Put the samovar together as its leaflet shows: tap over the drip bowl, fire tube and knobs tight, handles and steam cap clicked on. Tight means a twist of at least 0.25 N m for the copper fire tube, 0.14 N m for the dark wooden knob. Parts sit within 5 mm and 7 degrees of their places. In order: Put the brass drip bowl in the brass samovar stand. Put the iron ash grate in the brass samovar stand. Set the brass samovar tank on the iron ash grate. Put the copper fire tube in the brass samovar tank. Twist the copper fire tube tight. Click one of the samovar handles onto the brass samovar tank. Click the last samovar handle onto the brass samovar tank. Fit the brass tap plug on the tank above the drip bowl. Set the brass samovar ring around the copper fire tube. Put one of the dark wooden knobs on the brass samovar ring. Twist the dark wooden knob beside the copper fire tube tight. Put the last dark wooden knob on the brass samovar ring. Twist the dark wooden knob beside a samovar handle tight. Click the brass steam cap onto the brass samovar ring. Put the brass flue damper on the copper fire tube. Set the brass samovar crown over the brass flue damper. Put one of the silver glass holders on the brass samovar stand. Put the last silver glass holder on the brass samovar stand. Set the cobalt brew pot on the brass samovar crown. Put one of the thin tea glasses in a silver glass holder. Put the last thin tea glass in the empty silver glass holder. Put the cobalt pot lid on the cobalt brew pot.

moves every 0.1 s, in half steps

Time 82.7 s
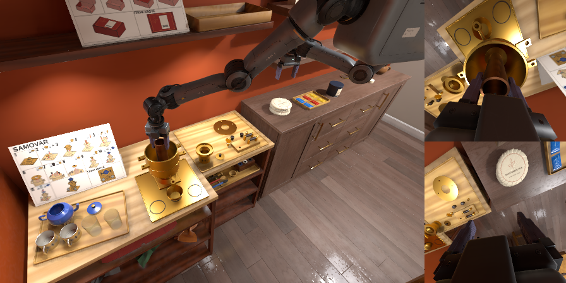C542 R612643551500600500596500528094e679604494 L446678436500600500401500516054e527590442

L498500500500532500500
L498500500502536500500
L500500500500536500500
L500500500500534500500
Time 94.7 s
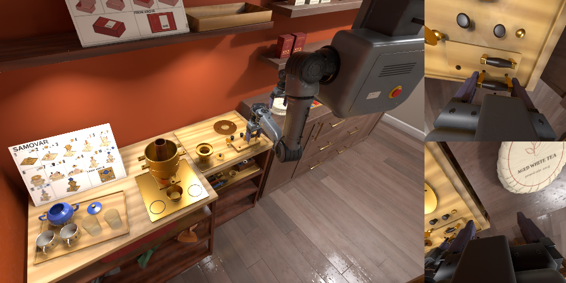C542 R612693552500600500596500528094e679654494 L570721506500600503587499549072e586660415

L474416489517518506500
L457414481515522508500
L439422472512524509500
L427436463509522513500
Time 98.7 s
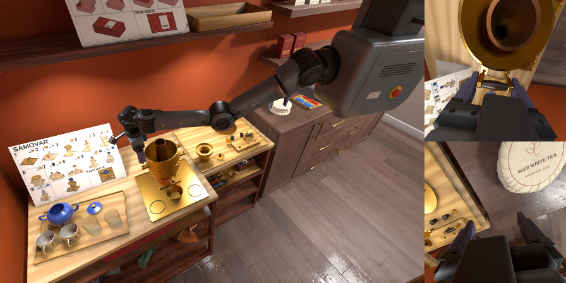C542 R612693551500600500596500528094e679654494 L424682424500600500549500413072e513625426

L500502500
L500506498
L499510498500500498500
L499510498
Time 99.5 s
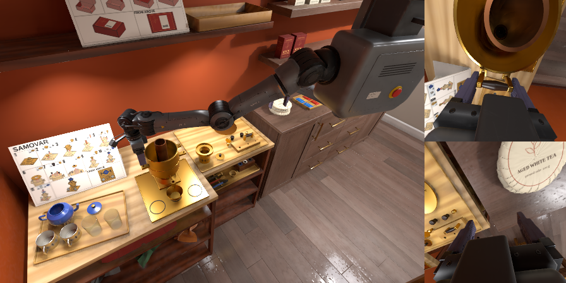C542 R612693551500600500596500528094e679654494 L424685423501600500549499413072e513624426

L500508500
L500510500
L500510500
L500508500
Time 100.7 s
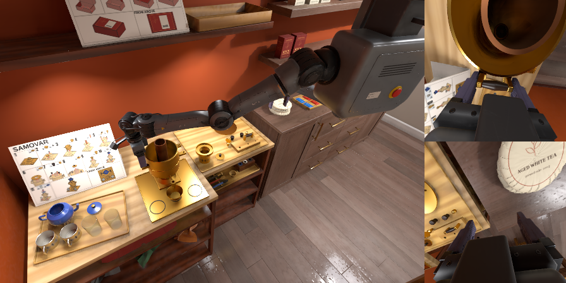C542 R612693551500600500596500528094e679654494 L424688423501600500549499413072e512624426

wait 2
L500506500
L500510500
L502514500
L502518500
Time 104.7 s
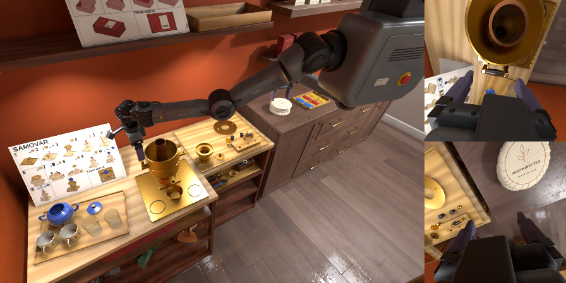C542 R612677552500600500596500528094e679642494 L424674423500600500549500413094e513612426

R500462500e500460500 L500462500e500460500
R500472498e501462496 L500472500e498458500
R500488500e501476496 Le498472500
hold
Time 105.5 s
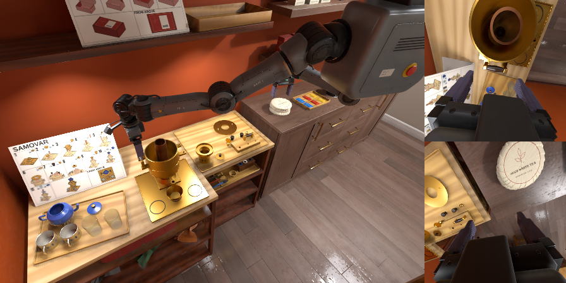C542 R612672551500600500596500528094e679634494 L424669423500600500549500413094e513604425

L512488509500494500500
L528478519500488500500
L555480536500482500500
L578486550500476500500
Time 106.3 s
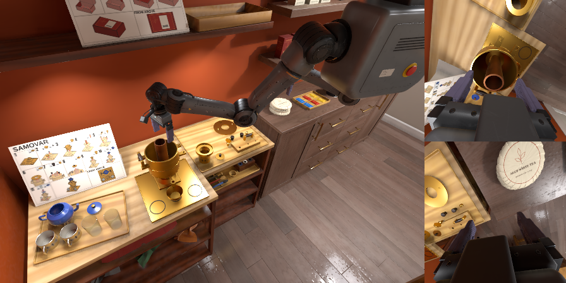C542 R612672551500600500596500528094e679634494 L452665442500600500574500433094e538628438

L592524560500472498500
L588528559500472498500
L587530557500472498500
L587532557500474498500e581526491
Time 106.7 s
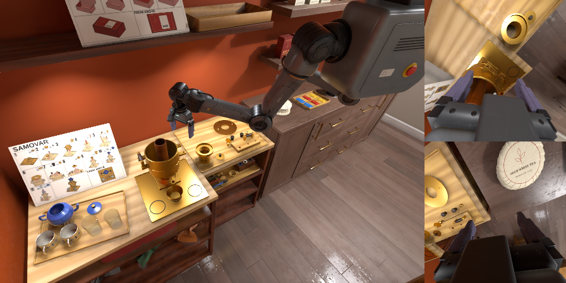C542 R612672552500600500596500528094e679634494 L472671455500600500587500450094e556637441

L589534557500474500500e578522484
L587536557500472500500
L585538556500472498500
L585536554500472498500
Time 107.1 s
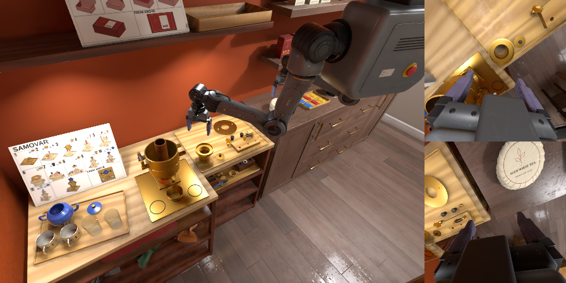C542 R612672552500600500596500528094e679634494 L491679467500600500595500470094e573641437

L585536554500472500500
L585538554500474500500
L585540556502474500500
L583540556502472499500
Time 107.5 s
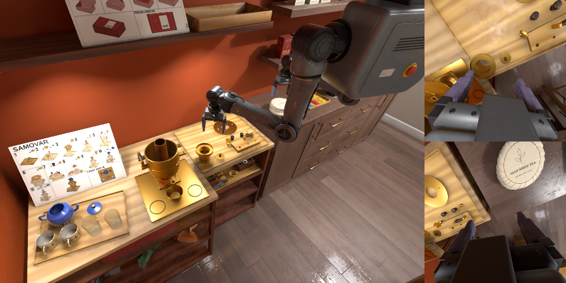C542 R612672551500600500596500528094e679634494 L508686478499600500599501488094e585642430

L583538554500472498500
L583538554500472500500
L585540554500472500500
L583540554500474498500
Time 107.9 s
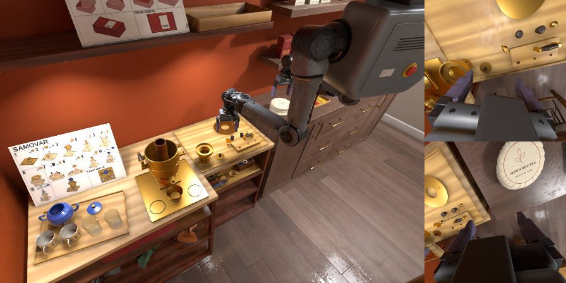C542 R612672551500600500596500528094e679634494 L529696491500600499599500512094e588641424

L583540556502474499500
L583542556502472500500
L585542554500472500500
L583540554500474500500
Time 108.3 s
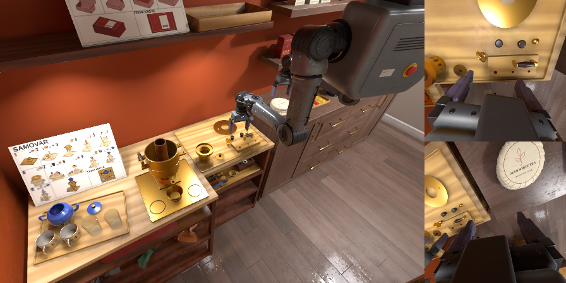C542 R612672551500600500596500528094e679634494 L548706504500600500594501533094e587641423

L583540554500474500500
L578538550500474498500
L562530542502478499500
L544520530502486500500
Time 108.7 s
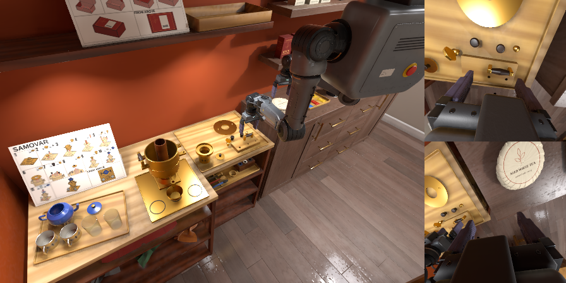C542 R612672552500600500596500528094e679634494 L563713514500600500587500549094e587641429

L523510514500494500500
hold
hold
hold
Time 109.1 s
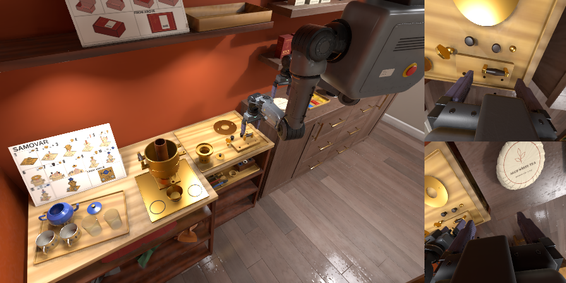C542 R612672551500600500596500528094e679634494 L565714515500600500586500551094e588641431

L500518498500498500500
L500538498
L500552500
L500556500
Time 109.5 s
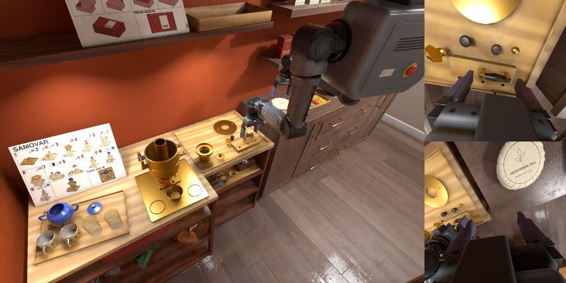C542 R612672551500600500596500528094e679634494 L565723515500600500586500552094e590641433

L500546500
L500528500e515498516
L500514500e512498509
L500504500e504500501
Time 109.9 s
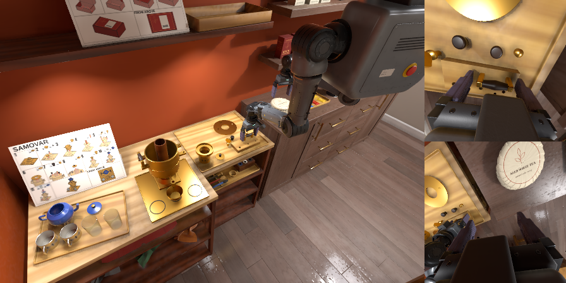C542 R612672552500600500596500528094e679634494 L565729515500600500586500551094e593641436

Le500500498
hold
L500500500500500498466
hold
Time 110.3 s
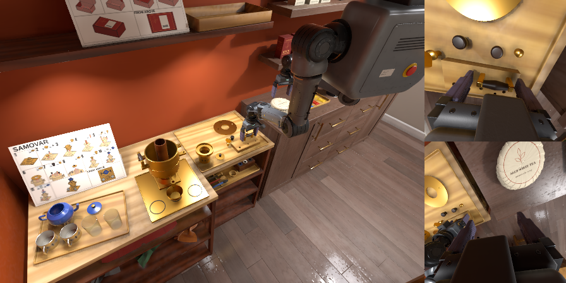C542 R612672551500600500596500528094e679634494 L565729514501600500586499551094e593641436

hold
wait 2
L500500500
hold
hold
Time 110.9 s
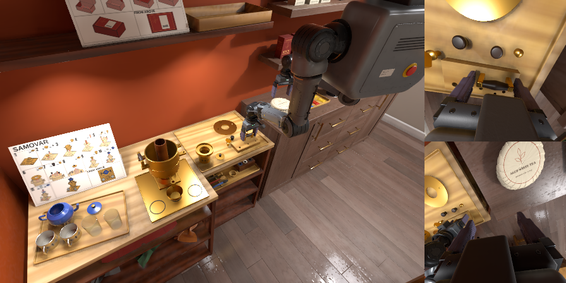C542 R612672551500600500596500528094e679634494 L565729515501600500586499551077e593641436

hold
hold
hold
hold
L500482500
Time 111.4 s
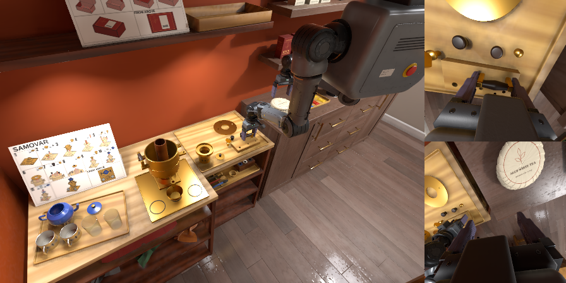C542 R612672551500600500596500528094e679634494 L565728515501600500586499551072e593641436

L500466498
L491458494500506500500
L479456486500514500500
L455454472500524500500
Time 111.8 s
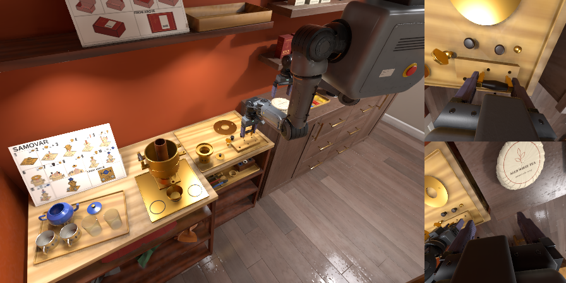C542 R612672552500600500596500528094e679634494 L562719512500600500590499545072e591641432

L438454458500530500500
L426456449500534500500
L422458448500536500500
L422462448500536500500
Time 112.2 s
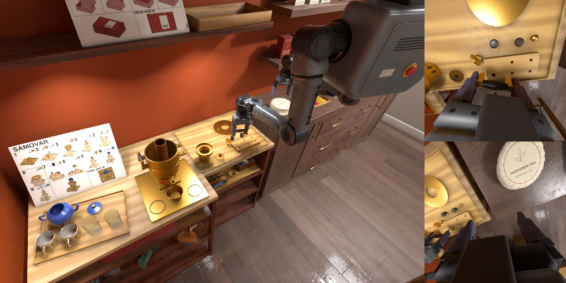C542 R612672551500600500596500528094e679634494 L547710503501600501597499523072e590641424

L423464446498536501500
L421464445498536501500
L419464447500536500500
L420464447500534500500
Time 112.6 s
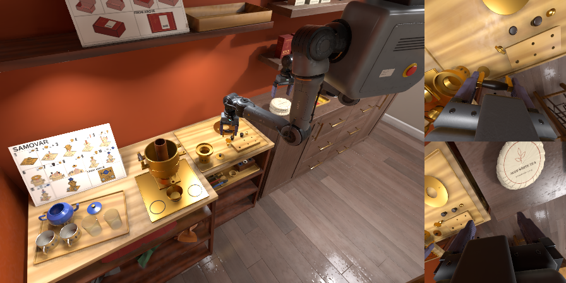C542 R612672551500600500596500528094e679634494 L528701489501600500600499491072e591641424

L423464446500534500500
L420462447500536500500
L420464447500536502500
L420464447500536502500
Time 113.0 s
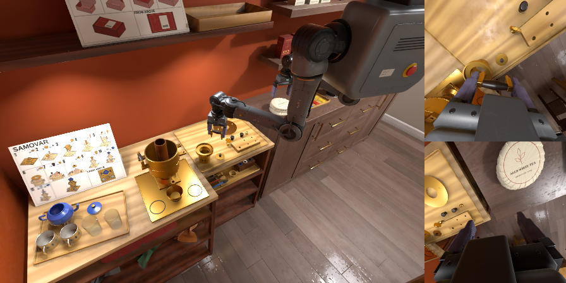C542 R612672552500600500596500528094e679634494 L510693477500600500594500465072e589641432

L421464445498536500500
L420464447498536500500
L419462447500536502500
L421462445500534502500
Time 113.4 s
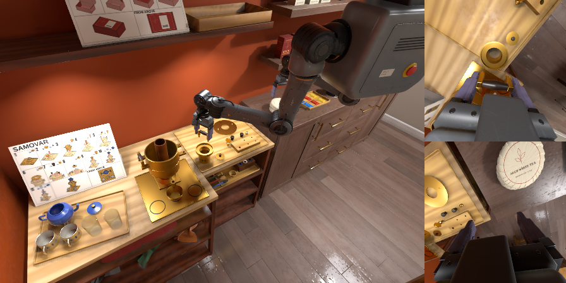C542 R612672551500600500596500528094e679634494 L492685465500600500580500440072e579641439

L421464445500534500500
L420468447500536500500
L420472447500536502500
L426484449500532502500
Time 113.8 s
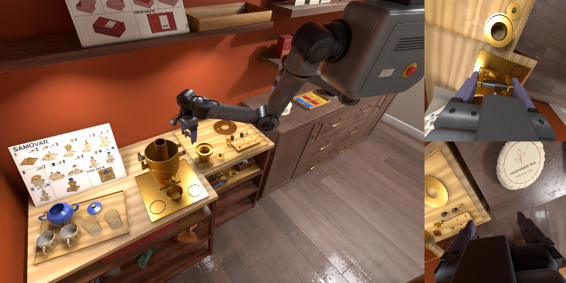C542 R612672552500600500596500528094e679634494 L477679455500600500563500423072e564639443

L436498457500526500500
L460514471500520500500
L481522487500514502500
L495518495500508502500
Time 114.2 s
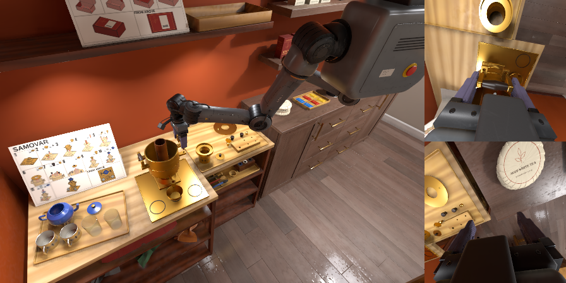C542 R612672551500600500596500528094e679634494 L467682448500600500549500413072e555636441

L499506498
hold
hold
L500500500
L500504502498498500500
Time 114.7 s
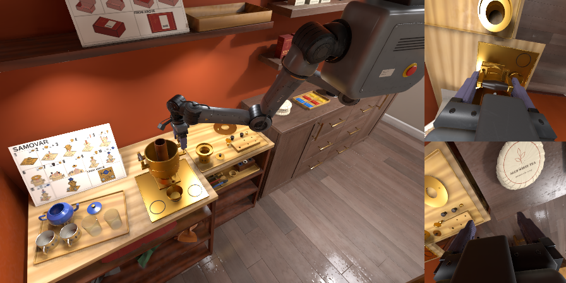C542 R612672551500600500596500528094e679634494 L467682448500600500549500413072e555636440

L498508501
L498510500
L500510500
L500510500
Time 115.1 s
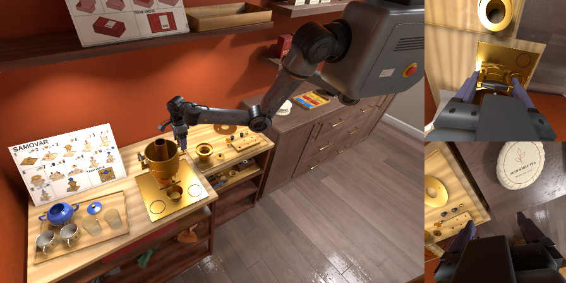C542 R612672551500600500596500528094e679634494 L467684448500600499550499413072e555636439

L500510500
L500510500
L500512500
L500512500
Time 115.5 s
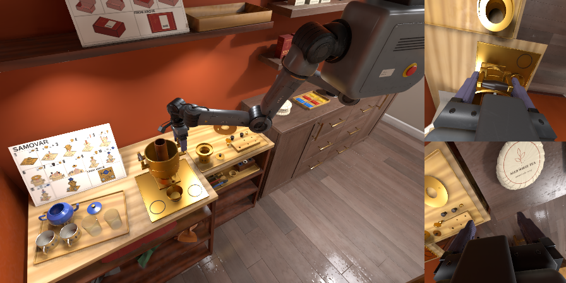C542 R612672552500600500596500528094e679634494 L467686448500600499550499413072e555637438

L500510500
L500510500
L500510500
hold
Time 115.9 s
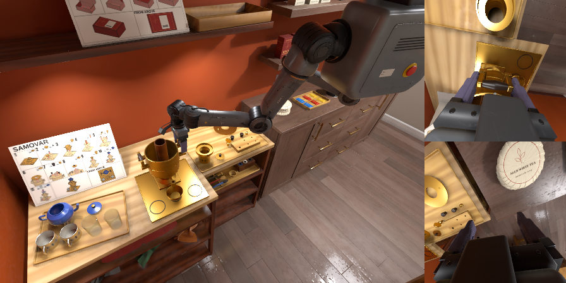C542 R612672551500600500596500528094e679634494 L467688448500600499550499413072e555637438

L500500500
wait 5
L500504500
L500508500
L500512500
L500516500
hold
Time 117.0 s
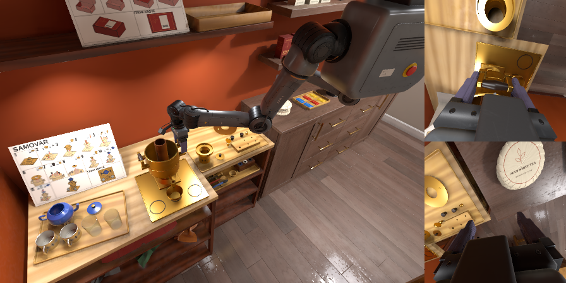C542 R612672551500600500596500528094e679634494 L467689448500600499550499413072e555637438

hold
L498508500
L500500500
L498496500
L498492500
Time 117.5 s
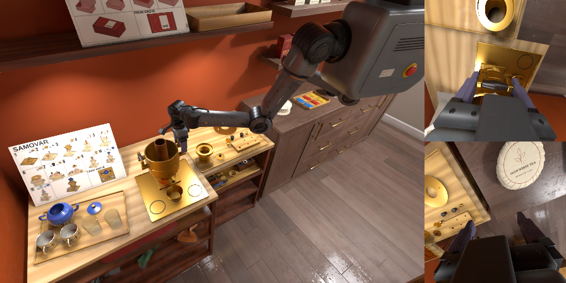C542 R612672551500600500596500528094e679634494 L467689448500600499550499413072e555637438

hold
hold
hold
L498498500
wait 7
L498500500500500500521
hold
hold
hold
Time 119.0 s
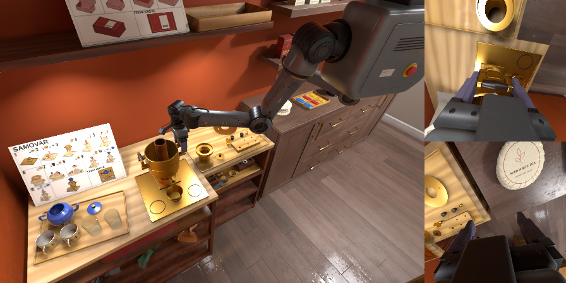C542 R612672552500600500596500528094e679634494 L467689448500600499550499413074e555637438

hold
hold
L502496500
L502476500
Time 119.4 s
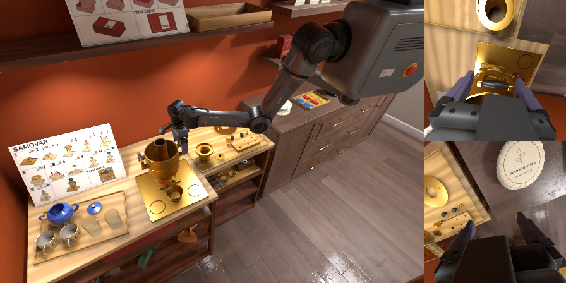C542 R612672551500600500596500528094e679634494 L467688448500600499550499413093e555637438

L500458500
L500452500
L501456502499498498500
L507470506499492498500
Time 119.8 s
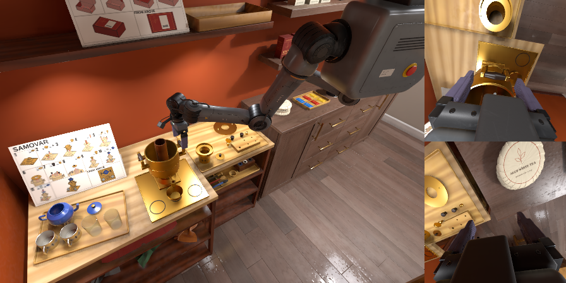C542 R612672551500600500596500528094e679634494 L467679448500600499550499414093e554636441

L512484511500484500500
L524498520500478500500
L532508529500472500500
L539514533500466500500
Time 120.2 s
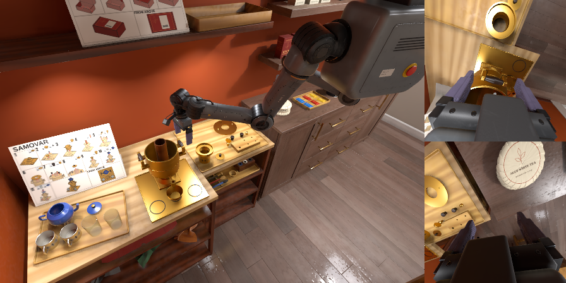C542 R612672551500600500596500528094e679634494 L471677451501600499561499421093e559637443

L541518533500462500500
L541522533500462500500
L541522535500462500500
L541522535500462500500
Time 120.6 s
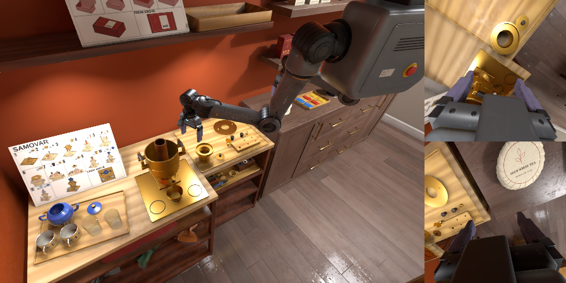C542 R612672551500600500596500528094e679634494 L481682460501600499583499445093e567640441

L539524534500462500500
L539524533500464500500
L539524533502464499500
L539526534502462499500
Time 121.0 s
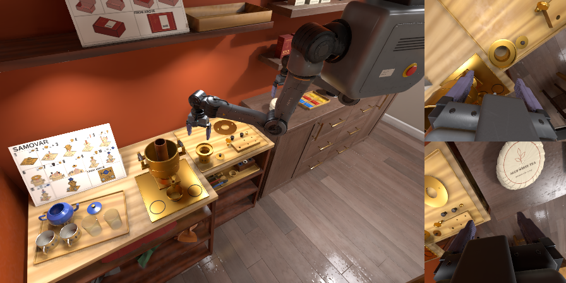C542 R612672551500600500596500528094e679634494 L489686466501600499594499467093e574641439

L539526534500462500500
L539524533500462500500
L539524533500464500500
L541524535500464500500
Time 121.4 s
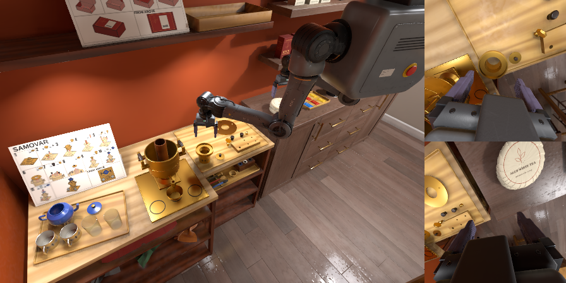C542 R612672551500600500596500528094e679634494 L499692475501600500600499500093e579642435

L541524535500462500500
L539524533500462500500
L539524533500462500500
L539524533500462500500
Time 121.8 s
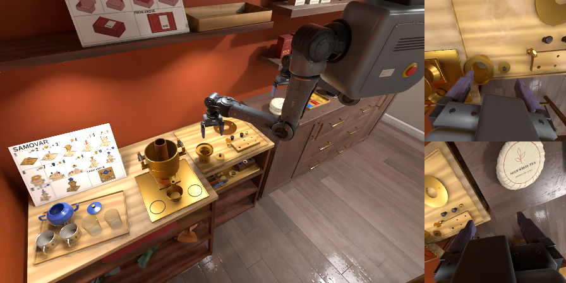C542 R612672551500600500596500528094e679634494 L507698482501600500596499529093e583642432

L539524534502464500500
L539524534502464500500
L541526533500462500500
L539524533500462500500
